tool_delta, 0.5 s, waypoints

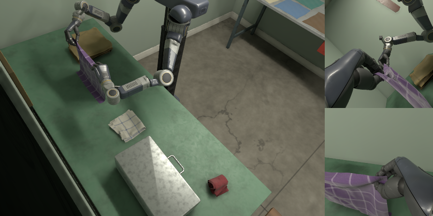R -437 972 1164, 31 74 -60, -79 -16 -60, 0, tips 16 47 121, 22 56 125, 4 56 124, -12 53 122, -27 54 109. L -267 972 957, -53 54 65, 9 80 -59, 0, tips 13 -48 122, 20 -55 125, 4 -56 125, -13 -50 122, -27 -52 109. Base. Camera 2041, 8 80 59, 100 -10 0

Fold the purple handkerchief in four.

R482461518497499497500t503518490i498487495m500495498r500500500l500501500 L542514516498501502500t505480490i500516493m500506497r500500500l500500500 B500500500
